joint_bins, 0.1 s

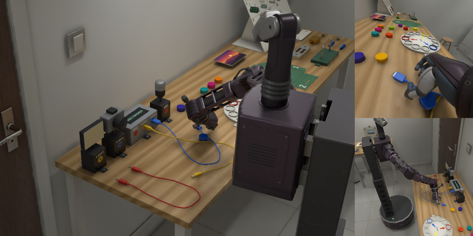R joints 50 63 -88 67 -142 71 -11, 419 -575 30, 39 -31 -87, -63 -78 0, 22, tips 13 15 90, 14 63 91, 5 37 62, -8 34 55, -18 33 50. Torso joints 737. Base. Camera -153 1075 1128, 32 -79 -52, -92 -39 2

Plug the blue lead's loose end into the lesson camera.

128 120 129 112 130 124 125 69 128 128 128 128 128 128 128 128 128 128 128 128 128 128 128 128 128 128 128
